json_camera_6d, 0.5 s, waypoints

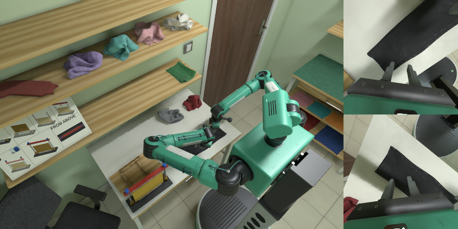R 310 102 1611, 6 58 81, -11 81 -58, 37. L 190 219 1521, -13 47 87, 96 28 0, 37. Base. Camera 1405, -1 -63 -77
{"right": {"position": [0.310, 0.102, 1.611], "rotation": [0.992, 0.051, -0.112, -0.107, 0.810, -0.577], "gripper": 0.037}, "left": {"position": [0.190, 0.219, 1.521], "rotation": [0.242, -0.837, 0.490, 0.961, 0.277, -0.001], "gripper": 0.037}, "base": [0.000, 0.000, 0.000]}

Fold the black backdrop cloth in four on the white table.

{"right": {"position": [0.264, 0.107, 1.613], "rotation": [0.893, 0.275, -0.357, -0.439, 0.710, -0.551], "gripper": 0.044}, "left": {"position": [0.221, 0.205, 1.538], "rotation": [-0.091, -0.886, 0.454, 0.986, -0.017, 0.165], "gripper": 0.044}, "base": [0.000, 0.000, 0.000]}
